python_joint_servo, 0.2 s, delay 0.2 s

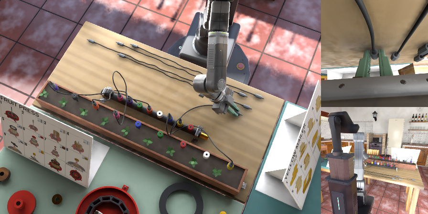R joints -18 23 94 52 58 82, 457 240 17, 2 70 -71, -100 2 0, 14. Torso joints 216. Base. Camera 1107 190 1519, -34 -16 -92, -36 93 -3
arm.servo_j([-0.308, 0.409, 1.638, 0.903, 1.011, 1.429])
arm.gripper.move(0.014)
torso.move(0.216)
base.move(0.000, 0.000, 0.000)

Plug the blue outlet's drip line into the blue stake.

arm.servo_j([-0.393, 0.292, 1.530, 0.627, 1.105, 1.551])
arm.gripper.move(0.000)
